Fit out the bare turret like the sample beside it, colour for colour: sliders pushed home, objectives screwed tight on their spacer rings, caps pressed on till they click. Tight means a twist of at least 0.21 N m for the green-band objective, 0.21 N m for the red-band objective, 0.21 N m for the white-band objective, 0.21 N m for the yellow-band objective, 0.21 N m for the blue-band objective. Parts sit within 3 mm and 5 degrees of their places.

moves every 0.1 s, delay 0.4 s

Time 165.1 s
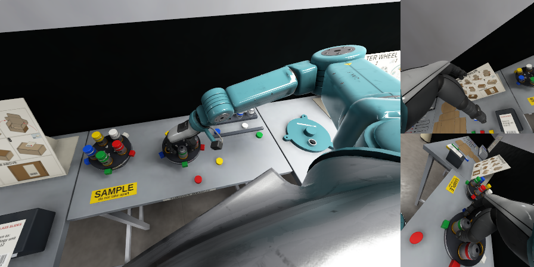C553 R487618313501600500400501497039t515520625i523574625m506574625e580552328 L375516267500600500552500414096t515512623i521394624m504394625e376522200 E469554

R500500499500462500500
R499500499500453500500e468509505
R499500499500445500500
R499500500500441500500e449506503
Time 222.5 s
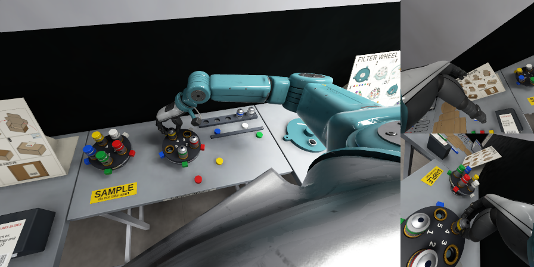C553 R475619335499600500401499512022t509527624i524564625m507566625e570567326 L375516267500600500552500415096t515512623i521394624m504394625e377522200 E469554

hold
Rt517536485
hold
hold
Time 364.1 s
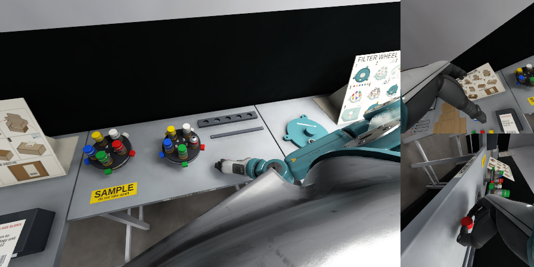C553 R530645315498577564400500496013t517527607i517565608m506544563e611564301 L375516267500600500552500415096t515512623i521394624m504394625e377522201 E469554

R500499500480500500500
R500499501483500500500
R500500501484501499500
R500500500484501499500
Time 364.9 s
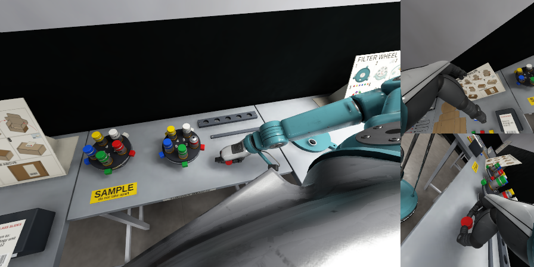C553 R530643314500599514400500496013t517527607i517565608m506545563e611551306 L375516267500600500552500415096t515512623i521394624m504394625e377522201 E469554

R500501499484500500500e494509503
R500503500479500499500
R500505500472500499500
R498505502470500500500
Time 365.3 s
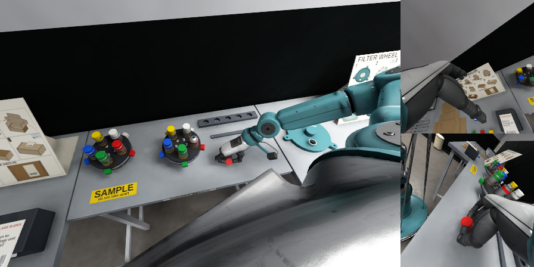C553 R530643313501599488400500497013t517527607i517565608m506545563e608550309 L375516267500600500552500415096t515512623i521394624m504394625e377522201 E469554

R498506501472500500500
R499507500478500499500
R500507500485500499500
R500505500491500500500
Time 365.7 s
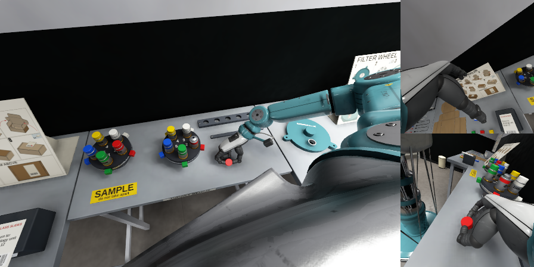C553 R530645313502592460400501496013t517527607i517565608m506545563e603556313 L375516267500600500552500415096t515512623i521394624m504394625e376522201 E469554

hold
hold
hold
hold
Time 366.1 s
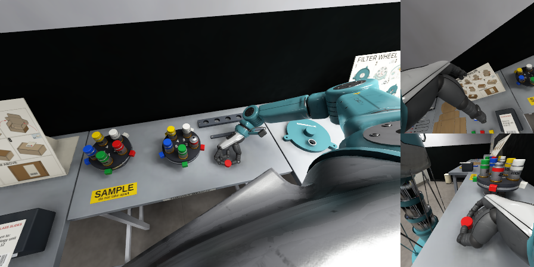C553 R530647312502572431400499496013t517527607i517565608m506545563e594566316 L375516267500600500552500415096t515512623i521394624m504394625e377522201 E469554

R500503500
R500505500
R500504500
R500500500
hold
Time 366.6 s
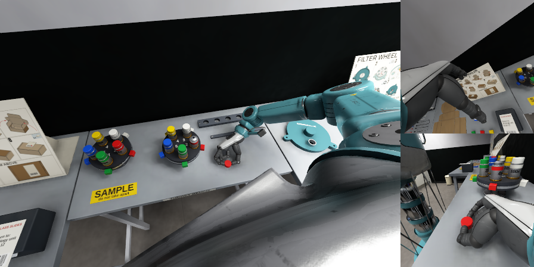C553 R530647312502571430400499496013t517527607i517565608m506545563e593567316 L375516267500600500552500414096t515512623i521394624m504394625e377522201 E469554

hold
hold
hold
hold
Rt499507496i502490495
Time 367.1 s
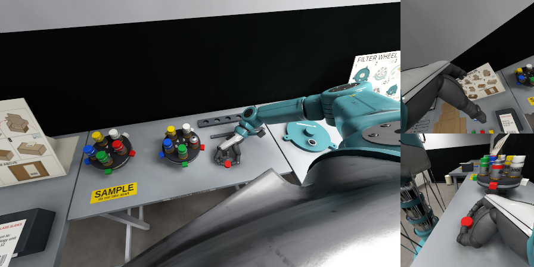C553 R530648312502571430400499496013t517527607i517565608m506545563e592568316 L375516267500600500552500414096t515512623i521394624m504394625e377522200 E469554

R500500501t500503498i501495498
Rt500499500i500500501
Ri500501500
Rt500497500i500502499
Rt500497500i500502499
Rt499495501i499504500
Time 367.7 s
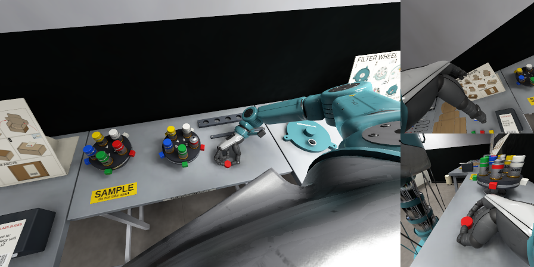C553 R530648312502571430400499496013t517527607i518565608m506545563e592568316 L375516267500600500552500415096t515512623i521394624m504394625e377522201 E469554

Rt498492500i498509500m500499505
Rt499495500i499508500m500498507
Rt500497499m500499509
Rm500500506
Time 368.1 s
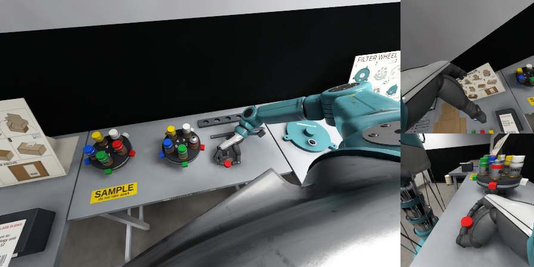C553 R530648312502571430400499496017t517524607i517567608m506545563e592568316 L375516267500600500552500415096t515512623i521394624m504394625e377522201 E469554

Rm500501504
hold
hold
R500494500m500500501
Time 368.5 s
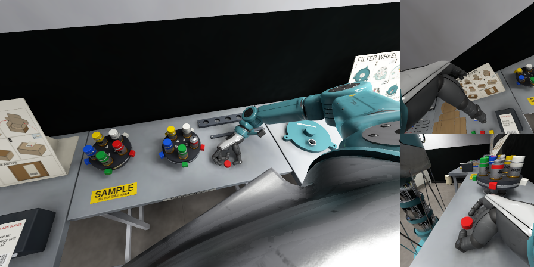C553 R530648312502571430400499496027t516518607i516576608m506543571e592568316 L375516267500600500552500414096t515512623i521394624m504394625e377522201 E469554

R500488500502500500500
R501487500508500500500
R501488499514500500500
R501490499517500500500
R500492499517500500500
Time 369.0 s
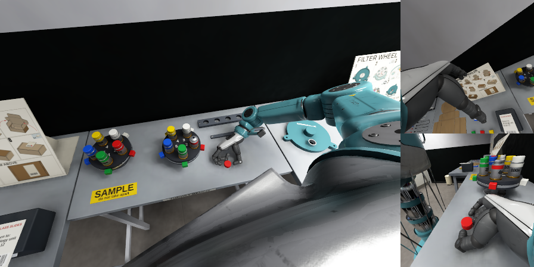C553 R530647312502571430400499496027t516517607i516576608m506544574e593567316 L375516267500600500552500415096t515512623i521394624m504394625e377522200 E469554

R500493499517500501500
R500494499517500501500
R501494499517500501500
R501494499517500500500
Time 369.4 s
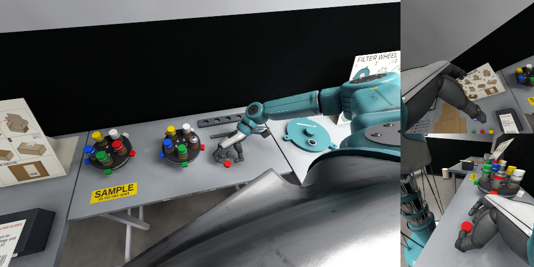C553 R530643312502581441400500496027t516517607i516576608m506544574e600560314 L375516267500600500552500414096t515512623i521394624m504394625e377522201 E469554

R500494499517500500500
R500494499517500501500
R501495499517500501500
R500495499515500500500
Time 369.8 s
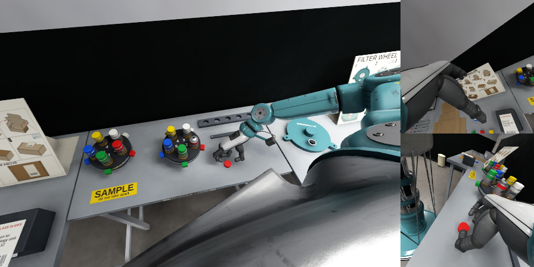C553 R530641313502593464400500496027t516517607i516576608m506544574e606553311 L375516267500600500552500415096t515512623i521394624m504394625e377522200 E469554

R499497499509500500500
hold
hold
hold
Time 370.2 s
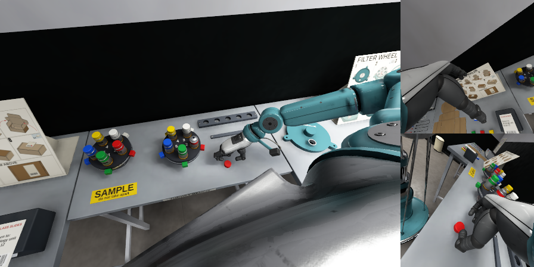C553 R531638313501600492400501497027t516517607i516576608m506544574e610548307 L375516267500600500552500415096t515512623i521394624m504394625e377522201 E469554

hold
Rt500499503i500503505m500500504
Rt503491512i501512514m499504522
Rt502482517i503523516m499526543
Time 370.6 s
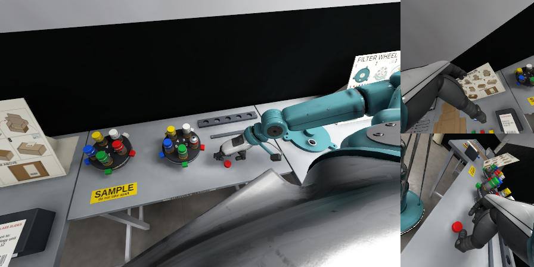C553 R530637313501600500400501497027t516517607i516576608m506544574e611548306 L375516267500600500552500415096t515512623i521394624m504394625e377522200 E469554

Rt496474512i505523510m500552545
Rt497479505i505513503m501553528
Rt499489500i505503500m502539508
Rt500495500i503503500m501519500
hold
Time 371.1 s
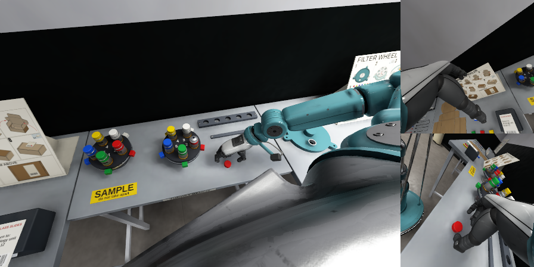C553 R530637313501600500400501497045t519509618i517590622m505548598e611548306 L375516267500600500552500414096t515512623i521394624m504394625e377522200 E469554

hold
hold
hold
Rt500511502i500490501m500494500
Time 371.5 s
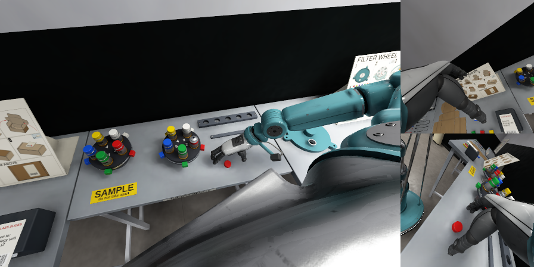C553 R530637313501600500400501497096t516489623i523603625m506603626e611548306 L375516267500600500552500414096t515512623i521394624m504394625e377522201 E469554

Rt500517502i500485501m500489500
Rt500517501i500486501m500489500
Rt500512500i500488500m500488500
Rt500511500i500488500m500488500
Rt500513500i500489500m500488500
Rt500512500i500489500m500488500
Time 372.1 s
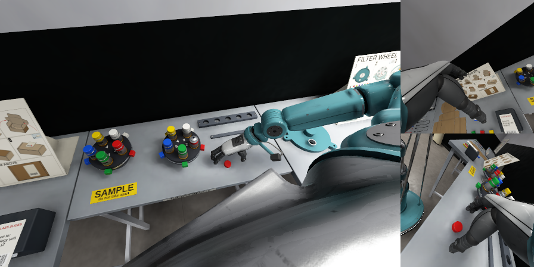C553 R530637313501600500400501497093t515493624i523600625m506603625e611548306 L375516267500600500552500415096t515512623i521394624m504394625e377522201 E469554

Rt500503500i500495500m500488500
Rt500502500i500495500m500495500
Rt500502500m500495500
Rt500504499i500497499m500499499
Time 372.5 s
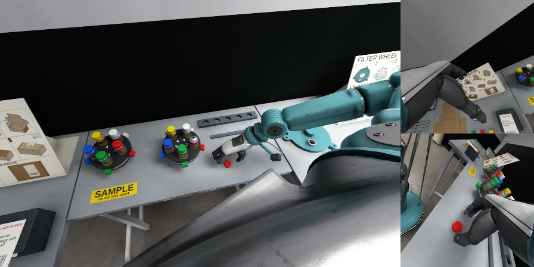C553 R530637313501600500400501497056t515513625i523581625m506586626e611548306 L375516267500600500552500415096t515512623i521394624m504394625e377522201 E469554

Rt500501500i500499500m500497500
Rt500503500i500498500m500498500
Rt500509499i500495500m500495499
Rt499500500i500501500m500499500
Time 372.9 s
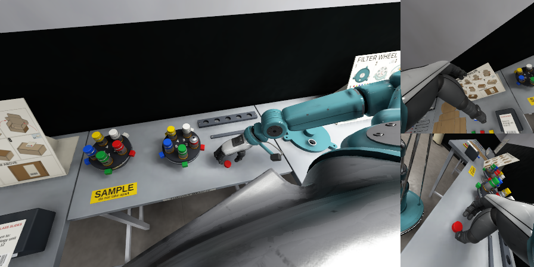C553 R530637313501600500400501497042t515518625i523574625m506576626e611548306 L375516267500600500552500415096t515512623i521394624m504394625e377522201 E469554

Rt500498500m500501500
hold
hold
Rt500499500
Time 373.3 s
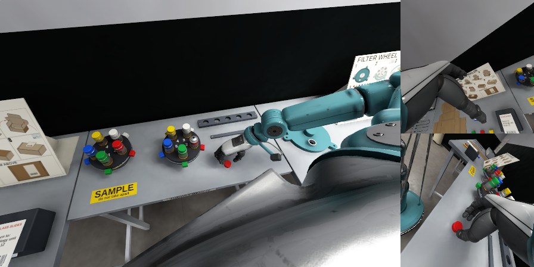C553 R530637313501600500400501497034t515523624i523571625m506572625e611548306 L375516267500600500552500415096t515512623i521394624m504394625e377522201 E469554

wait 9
R500503500
R500510499500500501500
R500515499t500505500i500495500m500495500
R501516500
R500512500m500495500
